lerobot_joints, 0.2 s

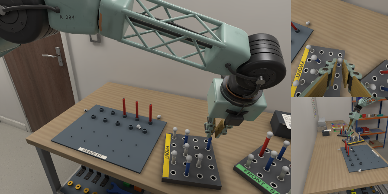R joints 25 59 48 28 74 -96, 1040 -307 129, 20 40 -89, 89 -46 -1, 17. Torso joints 77. Base. Camera 639 -701 547, 30 82 -48, 94 -33 1
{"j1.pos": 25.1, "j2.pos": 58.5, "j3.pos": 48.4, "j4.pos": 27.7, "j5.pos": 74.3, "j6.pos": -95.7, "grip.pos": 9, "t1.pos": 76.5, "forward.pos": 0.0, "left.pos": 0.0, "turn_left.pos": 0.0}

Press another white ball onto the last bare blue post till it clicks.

{"j1.pos": 24.9, "j2.pos": 58.2, "j3.pos": 49.8, "j4.pos": 27.7, "j5.pos": 72.7, "j6.pos": -96.0, "grip.pos": 0, "t1.pos": 76.7, "forward.pos": 0.1, "left.pos": -0.1, "turn_left.pos": 0.0}
